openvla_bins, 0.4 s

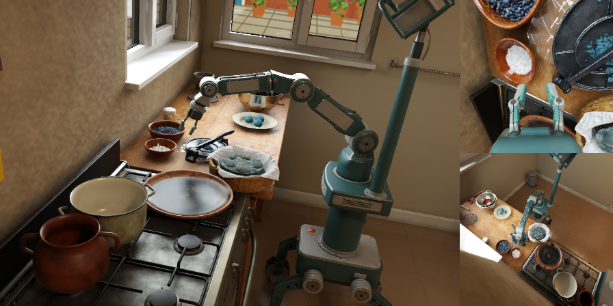R -176 -93 1758, -47 81 35, 88 39 29, 32. Base. Camera 802, 10 -90 -43

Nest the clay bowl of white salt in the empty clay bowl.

121 139 127 127 128 128 117 128 128 128
